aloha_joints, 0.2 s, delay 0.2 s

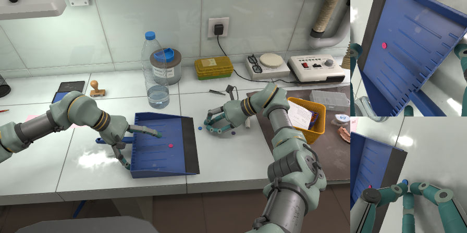R joints 53 39 -40 47 -108 96 -114, 614 -300 25, 18 72 -67, -16 -65 -74, 5, tips 0 -10 146, 9 6 147, -9 5 147. L joints 66 20 -75 89 -123 75 -170, 529 -52 51, 6 -55 -84, -84 42 -34, 142, tips 0 81 147, 71 -41 147, -71 -41 147. Torso joints 312. Camera 60 -182 701, 66 1 -75, -5 -100 -5
[1.143, 0.357, -1.305, 1.552, -2.141, 1.311, -2.973, 1.00, 0.000, 0.081, 0.147, 0.071, -0.041, 0.147, -0.071, -0.041, 0.147, 0.930, 0.676, -0.703, 0.824, -1.878, 1.673, -1.991, 0.03, 0.000, -0.010, 0.146, 0.009, 0.006, 0.147, -0.009, 0.005, 0.147, 0.312]

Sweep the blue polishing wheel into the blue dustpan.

[1.143, 0.356, -1.305, 1.551, -2.141, 1.310, -2.974, 1.00, 0.000, 0.082, 0.147, 0.071, -0.041, 0.147, -0.071, -0.041, 0.146, 0.880, 0.647, -0.677, 0.907, -1.898, 1.611, -1.899, 0.03, 0.000, -0.010, 0.147, 0.009, 0.006, 0.147, -0.009, 0.005, 0.147, 0.312]
